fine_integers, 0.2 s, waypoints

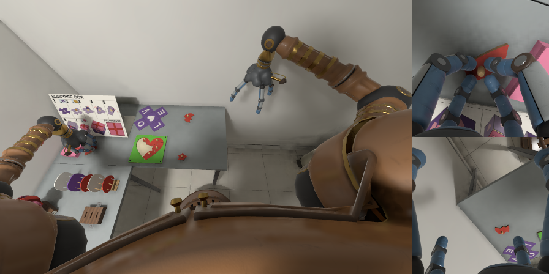R 610 -370 1130, 0 0 -100, 0 100 0, 195, tips 0 -110 179, 109 0 179, 0 109 179, -109 0 179. L 641 687 827, 0 0 -100, -72 69 0, 25, tips 0 22 179, 23 0 179, 0 -22 179, -22 0 179. Base. Camera 101 -12 1686, 47 -10 -88, -19 -98 0
61042,-36995,112981,0,-31393,-6,19540,0,-10964,17891,10940,2,17899,1,10943,17897,-10941,2,17898,64096,68702,82723,-12362,28879,18,2461,0,2205,17883,2258,41,17898,15,-2216,17895,-2235,29,17906,0,0,0

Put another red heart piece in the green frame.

61072,-37002,112965,0,-31401,-16,19540,0,-10955,17894,10935,2,17900,1,10935,17900,-10935,2,17900,64135,68706,82707,-12360,28880,19,0,0,1171,17892,1178,41,17926,15,-1137,17923,-1108,29,17935,5,10,-2
